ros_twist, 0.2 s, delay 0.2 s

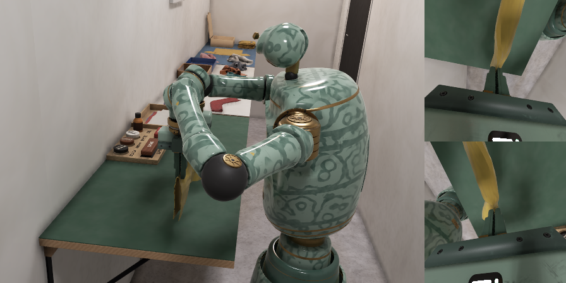R 394 101 183, 1 0 -100, 100 -1 1, 2. L 395 264 183, -1 0 -100, -100 1 1, 3. Base. Camera 235 1266 674, 8 -93 -36, -99 -10 6

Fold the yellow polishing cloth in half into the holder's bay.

right_twist: {linear: {x: 0.000, y: 0.000, z: 0.000}, angular: {x: 0.00, y: 0.00, z: 0.00}}
right_gripper: {position: 0.001}
left_twist: {linear: {x: 0.000, y: 0.000, z: 0.000}, angular: {x: 0.00, y: 0.00, z: 0.00}}
left_gripper: {position: 0.006}
cmd_vel: {linear: {x: 0.000, y: 0.000}, angular: {z: 0.00}}
